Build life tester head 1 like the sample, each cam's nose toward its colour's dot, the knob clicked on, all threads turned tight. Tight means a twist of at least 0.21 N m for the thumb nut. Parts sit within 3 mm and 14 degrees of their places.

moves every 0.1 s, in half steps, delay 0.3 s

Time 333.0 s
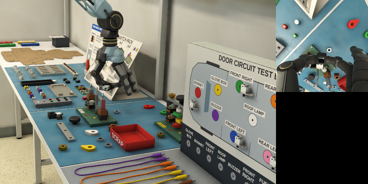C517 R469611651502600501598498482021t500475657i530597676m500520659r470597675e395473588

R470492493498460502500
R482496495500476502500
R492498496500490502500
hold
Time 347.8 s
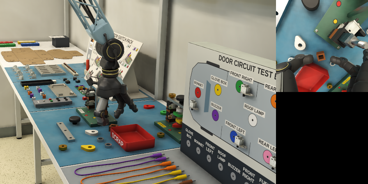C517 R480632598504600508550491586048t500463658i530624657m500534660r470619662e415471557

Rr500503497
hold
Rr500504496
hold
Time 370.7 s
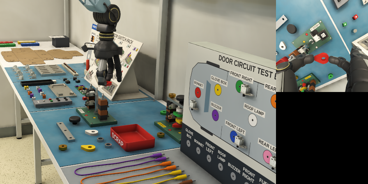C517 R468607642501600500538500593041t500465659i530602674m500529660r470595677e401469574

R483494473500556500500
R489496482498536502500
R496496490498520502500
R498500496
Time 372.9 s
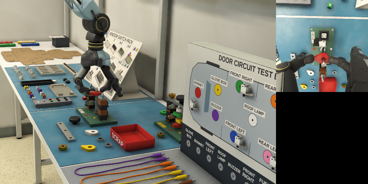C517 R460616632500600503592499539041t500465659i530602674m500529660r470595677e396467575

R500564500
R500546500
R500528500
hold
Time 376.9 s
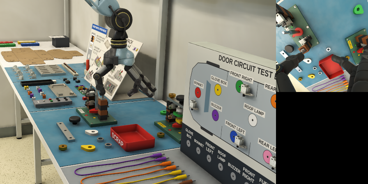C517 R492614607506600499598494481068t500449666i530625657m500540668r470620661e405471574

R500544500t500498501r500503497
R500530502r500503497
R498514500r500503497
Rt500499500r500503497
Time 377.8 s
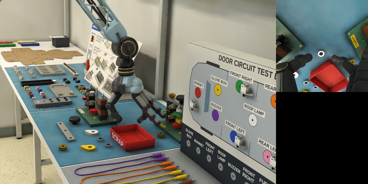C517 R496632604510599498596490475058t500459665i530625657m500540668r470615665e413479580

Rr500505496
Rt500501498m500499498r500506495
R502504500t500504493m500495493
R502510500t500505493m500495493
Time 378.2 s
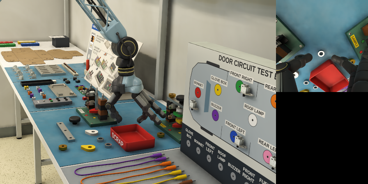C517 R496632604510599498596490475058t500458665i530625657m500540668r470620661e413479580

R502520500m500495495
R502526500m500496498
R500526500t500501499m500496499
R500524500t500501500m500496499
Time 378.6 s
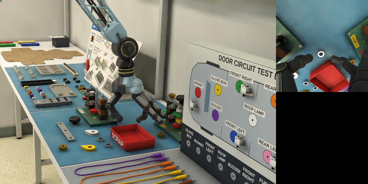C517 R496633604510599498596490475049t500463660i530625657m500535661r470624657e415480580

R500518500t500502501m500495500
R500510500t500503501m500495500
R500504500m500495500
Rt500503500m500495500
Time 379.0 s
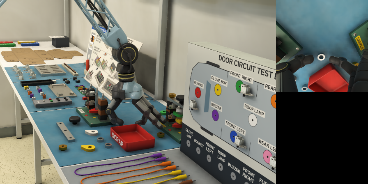C517 R496639604510599497596490475043t500464657i530625657m500531660r470625657e417483582

Rt500506500m500495500
Rm500495500
Rt500505500m500495500
Rt500504500m500495500
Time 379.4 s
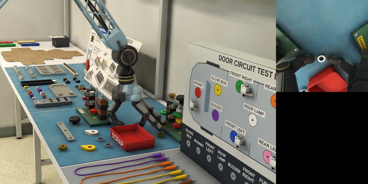C517 R496639604510599498596490475034t500467658i530625657m500525660r470625657e418483582

Rt500504500m500495500
Rt500504500m500495500
Rt500505500m500495500
Rt500505500m500495500
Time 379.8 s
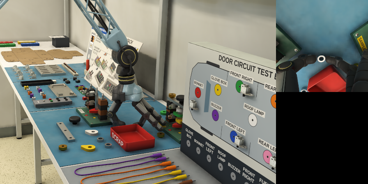C517 R496639604510599498596490475023t500472658i530625657m500519660r470625657e418483582

Rt500503498i500499501m500495497r500499501
Rt500502498i500497502r500498502
Ri500497503r500497503
Ri500497502r500497503
Ri500495504m500497499r500497502
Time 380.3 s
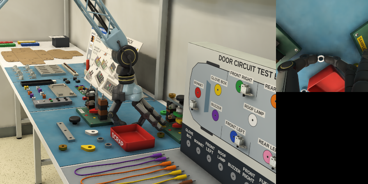C517 R496639604510599498596489475016t500476658i530624657m500515660r470624657e417483582

hold
hold
R498492500
R498482500t500503499m500495499r500504497
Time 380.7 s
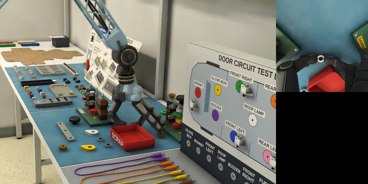C517 R496639604510599498596489475016t500476658i530619661m500515659r470619662e417483582

R500464500t500504499i500499501
R502448500i500498501m500495498r500504497
R494422504t500505498i500497502m500493497
R486400511500496502500t500506498i500497502m500492496r500499500
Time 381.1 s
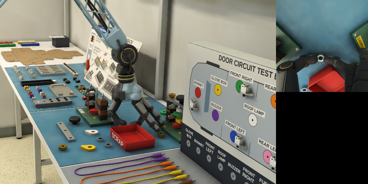C517 R496637604510599498596489475015t500476657i530617663m500514660r470616664e415481581

R463398530500488504500i500497502m500491496r500499501
R440414551500482506500t500507497i500497502m500490495r500499501
R421436568500478508500i500497502m500489495r500496503
R413452572500474510500t500508496i500497502m500488494r500498502
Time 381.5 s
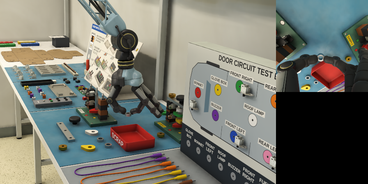C517 R494619605510599498597490477014t500477658i530614665m500514660r470618663e405472576

R413468572500474510500
R417480570500474510500t500509496i500497502m500487493r500498501
R429488559500480508500i500497502m500486492
R450492542500486506500
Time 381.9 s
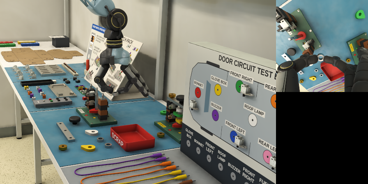C517 R478607619505600500600495493014t500477658i530611667m500514660r470616665e394466573

R467496528500490504500t500510495i500497502m500484491r500495503
R481498517500494504500t500511494i500497502r500494504
R490498508t500512494i500497502m500483490r500493504
Ri500497502r500494504
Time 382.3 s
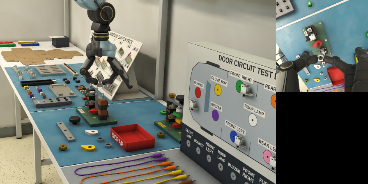C517 R464604630501600500600499506014t500477659i530608669m500514660r470613666e390465574

hold
Rt500513493i500497502m500481489r500496502
hold
Rt500514492i500497502m500480488r500497502
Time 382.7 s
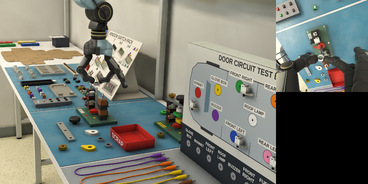C517 R462604631499600500600501508014t500477659i530605671m500514660r470606671e390465574

Ri500497501m500479487r500497502
hold
Rt500515491i500498501m500478486r500497501
R500508500500498502500t500516491i500497501m500477486r500497501
R502518502500498504500
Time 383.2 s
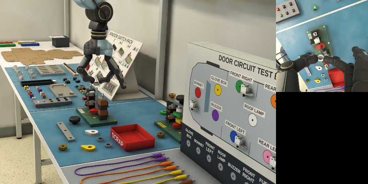C517 R462604631499600500600501508014t500477659i530600674m500514660r470601674e390465574

R502530502500500504500i500496502m500476485r500497501
R502538502
R500534500
R500526498t500517490i500498501r500498501
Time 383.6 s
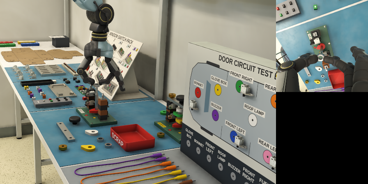C517 R463607632497600500600503509014t500477659i530597675m500514661r470598675e393466576

R500520498
R500522500
R500534500
R500548500
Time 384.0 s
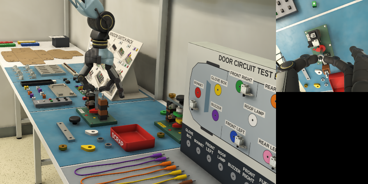C517 R463613632497600500600503509014t500477659i530595676m500514661r470595676e395468578

R500558500
R500560500
R500548500
R500530500
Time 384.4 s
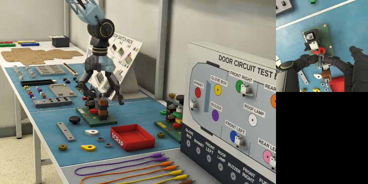C517 R463623632497600500600503509014t500477659i530595676m500514661r470595676e399472582

R498512500
hold
hold
R500500500t500510494m500485491
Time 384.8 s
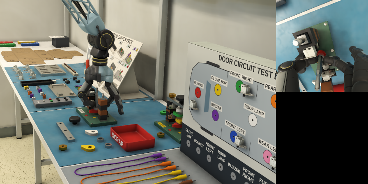C517 R463630632497600500600503509014t500477659i530595676m500514661r470594676e403475585

R500498500t500502499m500497499
R500488500t500499500m500501500
R500476500
R500462500t500498500m500502500
R500448494500498500500i500505497m500503500r500506497
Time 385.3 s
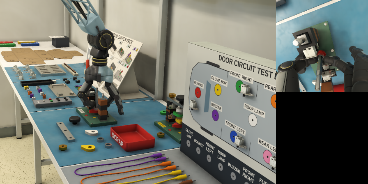C517 R463629632497600500600503509014t500477659i530595676m500514661r470594676e402475584

R501428472500484500500t500496500i500516491m500508500r500517491
R501414442500468498500t500494499i500517491m500510499r500520489
R502424408502452496500t500491500i500516490m500512499r500519488
R501450386502440496500t500490500i500515490m500512500r500515489
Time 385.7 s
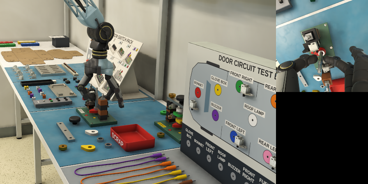C517 R463618630497600500599502513019t500475659i530600674m500517661r470600674e397469579

R502480378502434496500t500489505i500512490m500512502r500510492
R502500382502436496500t500489509i500509493m500511506r500507494
R503514388502440496500t500493507i500505496
R503520392502442498500t500497503
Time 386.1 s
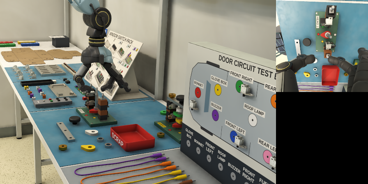C517 R463607611501600502589499546039t500467659i530617663m500529660r470619661e392462565

R501528396502444498500t500501498r500501499
R501536402502448498500t500501498
R502544408502450498500t500501497
R504550412502452498500t500500499
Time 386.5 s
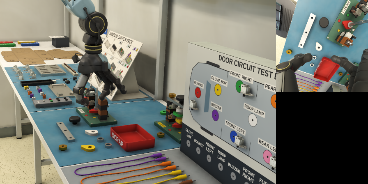C517 R464611585502600505557495582056t500459666i530625657m500538666r470624657e390458549

R502556416504454498500
R500554422504458498500
R503546434502464500500
R502536448502472500500
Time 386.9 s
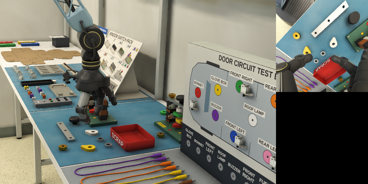C517 R464621567502600508525492597056t500459664i530625657m500539666r470624657e398459540

R500524466502482500500
R499514478500490500500
R502506492500494498500
hold
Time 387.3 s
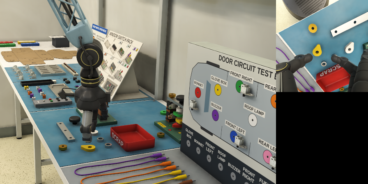C517 R465629555500599510504490599056t500459664i530625657m500538666r470624657e405462532

hold
hold
hold
R498502498
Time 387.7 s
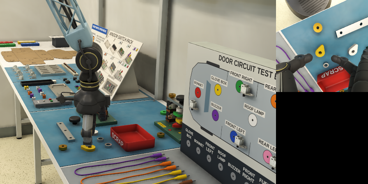C517 R465630554501599510501490599056t500459664i530625657m500538666r470624657e406463532

R498510498t500504494m500496494
R498522496500502500500t500505494m500495494
R500534496m500495495
R500538498m500496499
R500532500t500501499m500495500
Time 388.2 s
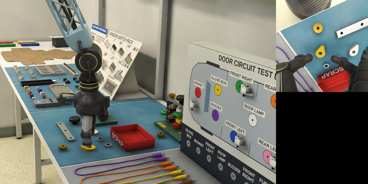C517 R464632554501599510502490599049t500462660i530625657m500535662r470624657e408464532

R500522500t500501500m500495500
R498510500t500502501m500495500
Rt500503501m500495500
R500500500m500495500
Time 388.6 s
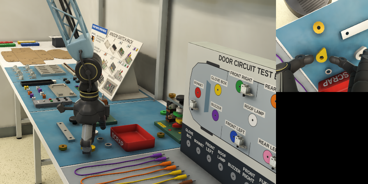C517 R465639554501599510502490599042t500465657i530625657m500530660r470624657e414467532

Rt500505500m500495500
Rt500506500m500495500
Rm500495500
Rt500502499m500496498
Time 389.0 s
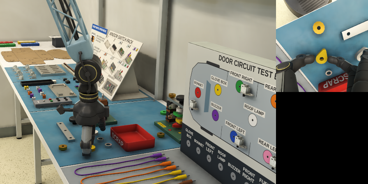C517 R464639553501600510502490599034t500467658i530625657m500524660r470624657e414467532

Ri500498502m500495497r500497503
Ri500497503r500495504
Rt500504499m500494498r500494505
Ri500497502m500495499r500495504
hold
